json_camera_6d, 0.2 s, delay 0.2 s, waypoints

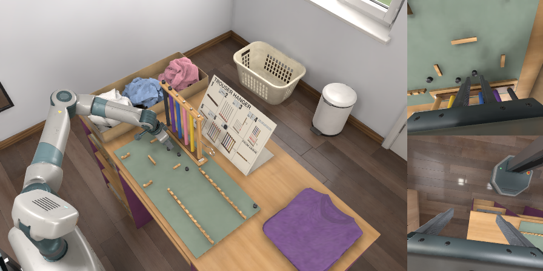R 119 590 975, 0 63 78, -62 -61 49, 128. L -171 43 1750, 27 43 86, -62 -61 50, 28. Base. Camera 1442, 0 -63 -78
{"right": {"position": [0.119, 0.590, 0.975], "rotation": [-0.786, 0.480, -0.390, -0.618, -0.613, 0.492], "gripper": 0.128}, "left": {"position": [-0.171, 0.043, 1.750], "rotation": [-0.741, 0.663, -0.105, -0.617, -0.610, 0.497], "gripper": 0.028}, "base": [0.000, 0.000, 0.000]}

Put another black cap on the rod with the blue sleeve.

{"right": {"position": [0.120, 0.590, 0.976], "rotation": [-0.786, 0.480, -0.389, -0.618, -0.613, 0.492], "gripper": 0.128}, "left": {"position": [-0.171, 0.057, 1.767], "rotation": [-0.741, 0.664, -0.104, -0.617, -0.610, 0.497], "gripper": 0.028}, "base": [0.000, 0.000, 0.001]}
